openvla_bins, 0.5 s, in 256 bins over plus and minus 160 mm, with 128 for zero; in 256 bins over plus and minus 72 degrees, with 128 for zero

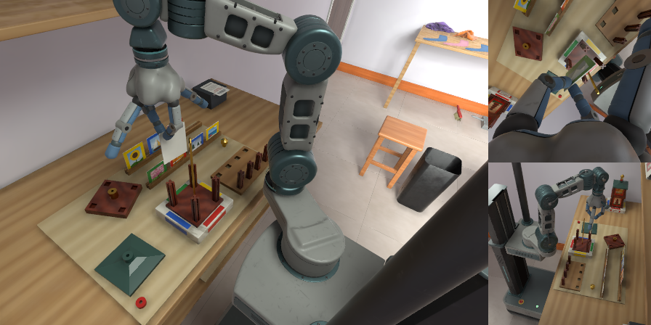R -180 -70 587, -7 72 69, 79 47 -40, 0, tips 0 -8 158, 126 0 136, 0 9 157, -124 0 137. Base. Camera 655, 8 -72 -68

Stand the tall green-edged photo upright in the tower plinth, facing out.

134 155 149 129 124 124 0 128 128 128 128 128 128 128 128 128 128 128 128 128 128 128
